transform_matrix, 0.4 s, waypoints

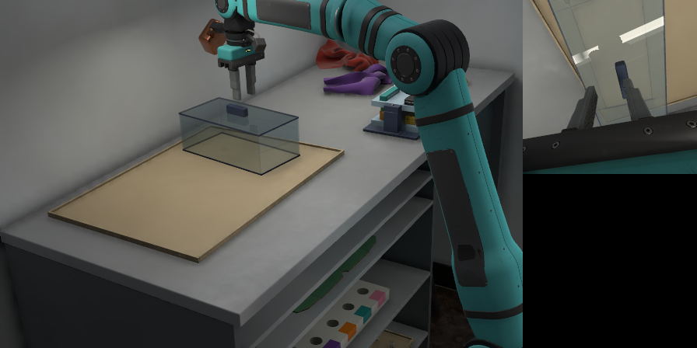R 775 -272 160, 0 -1 -100, 24 97 -1, 38. Base. Camera -153 1224 735, 47 -78 -41, -87 -49 -6
matrix: -0.970 0.242 -0.003 0.775 0.242 0.970 -0.007 -0.272 0.002 -0.008 -1.000 0.160; gripper: 0.038
base: 0.000 0.000 0.000

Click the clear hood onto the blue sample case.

matrix: -0.977 0.215 0.000 0.787 0.215 0.977 0.005 -0.254 0.001 0.005 -1.000 0.152
